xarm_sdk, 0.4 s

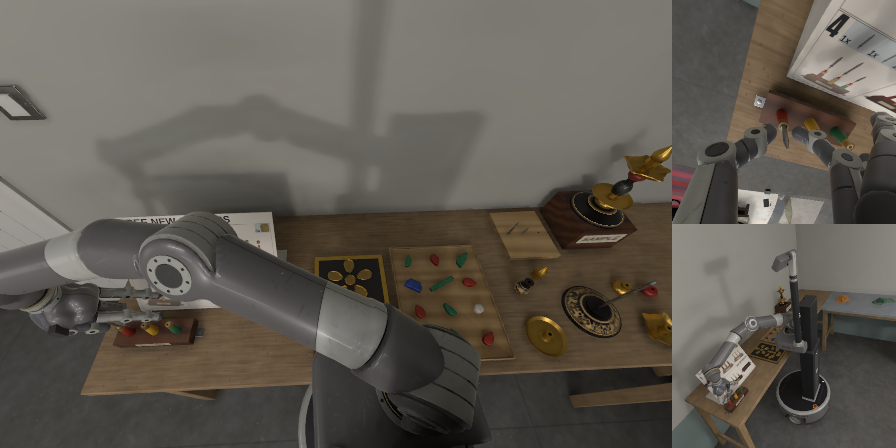R 276 689 118, 2 -7 -100, 25 -96 7, 19, tips 0 -22 176, 30 115 165, 0 21 178, -30 116 164. Base. Head -6 54. Camera 12 150 833, 58 -6 -81, -10 -100 0
arm.set_servo_cartesian([275.6, 689.4, 117.6, 175.8, 0.0, 14.7])
arm.set_gripper_position(108)
arm.move_thumb(0.0, -21.7, 175.6)
arm.move_index(30.3, 114.6, 165.0)
arm.move_middle(0.0, 20.9, 177.8)
arm.move_ring(-30.3, 116.1, 163.6)
base.move(0.0, 0.0, 0.0)
head.move(-5.7, 54.3)

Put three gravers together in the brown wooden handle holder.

arm.set_servo_cartesian([275.1, 685.5, 156.2, 175.8, 0.0, 14.7])
arm.set_gripper_position(117)
arm.move_thumb(0.0, -22.5, 175.9)
arm.move_index(30.3, 124.1, 157.2)
arm.move_middle(0.0, 20.8, 177.8)
arm.move_ring(-30.3, 123.6, 158.2)
head.move(-5.8, 54.2)
